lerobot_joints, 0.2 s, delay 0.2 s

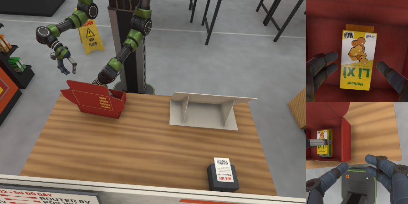R joints 21 -10 105 58 -99 66, 445 -211 192, 33 26 -91, 8 -97 -24, 30, tips 0 -24 145, 12 23 146, -12 23 146. L joints -21 11 63 41 -58 90, 518 -1 52, 16 1 -99, -1 -100 -1, 70, tips 0 44 145, 12 -43 147, -12 -43 146. Torso joints 822. Base. Camera 1139 430 955, -60 -10 -80, -20 98 2
{"right_j1.pos": 21.4, "right_j2.pos": -10.0, "right_j3.pos": 104.5, "right_j4.pos": 57.8, "right_j5.pos": -98.6, "right_j6.pos": 65.6, "right_grip.pos": 24, "right_thumb_x.pos": 0.0, "right_thumb_y.pos": -24.1, "right_thumb_z.pos": 145.3, "right_index_x.pos": 11.5, "right_index_y.pos": 22.9, "right_index_z.pos": 146.3, "right_middle_x.pos": -11.5, "right_middle_y.pos": 22.6, "right_middle_z.pos": 146.3, "left_j1.pos": -20.8, "left_j2.pos": 11.2, "left_j3.pos": 63.0, "left_j4.pos": 40.7, "left_j5.pos": -57.8, "left_j6.pos": 89.8, "left_grip.pos": 56, "left_thumb_x.pos": 0.0, "left_thumb_y.pos": 44.3, "left_thumb_z.pos": 145.0, "left_index_x.pos": 11.5, "left_index_y.pos": -42.9, "left_index_z.pos": 146.7, "left_middle_x.pos": -11.5, "left_middle_y.pos": -42.9, "left_middle_z.pos": 146.3, "t1.pos": 822.1, "forward.pos": 0.0, "left.pos": 0.0, "turn_left.pos": 0.0}

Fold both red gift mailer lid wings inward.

{"right_j1.pos": 21.4, "right_j2.pos": -10.1, "right_j3.pos": 104.6, "right_j4.pos": 57.7, "right_j5.pos": -98.6, "right_j6.pos": 65.5, "right_grip.pos": 24, "right_thumb_x.pos": 0.0, "right_thumb_y.pos": -24.4, "right_thumb_z.pos": 145.4, "right_index_x.pos": 11.5, "right_index_y.pos": 23.3, "right_index_z.pos": 146.3, "right_middle_x.pos": -11.5, "right_middle_y.pos": 22.9, "right_middle_z.pos": 146.4, "left_j1.pos": -20.9, "left_j2.pos": 7.9, "left_j3.pos": 77.8, "left_j4.pos": 36.6, "left_j5.pos": -66.8, "left_j6.pos": 97.1, "left_grip.pos": 56, "left_thumb_x.pos": 0.0, "left_thumb_y.pos": 44.6, "left_thumb_z.pos": 145.0, "left_index_x.pos": 11.5, "left_index_y.pos": -43.3, "left_index_z.pos": 146.7, "left_middle_x.pos": -11.5, "left_middle_y.pos": -43.3, "left_middle_z.pos": 146.3, "t1.pos": 822.1, "forward.pos": -0.1, "left.pos": 0.0, "turn_left.pos": 0.0}
